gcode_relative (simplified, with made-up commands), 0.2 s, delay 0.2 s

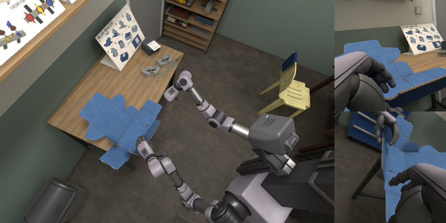R 656 -65 915, 0 2 -100, 3 100 2, 72, tips 15 -12 123, 26 105 125, 5 44 74, -11 40 66, -27 38 60. L 572 213 877, 48 -46 -75, -88 -19 -44, 35, tips 15 -22 124, 23 -72 125, 5 -71 125, -13 -72 122, -34 -73 109. Base. Camera 343 392 1940, 25 -35 -90, -67 -73 10

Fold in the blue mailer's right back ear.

T2 G91 G1 X-14.1 Y13.3 Z22.3 A0.0 B0.0 C0.0 S34.7
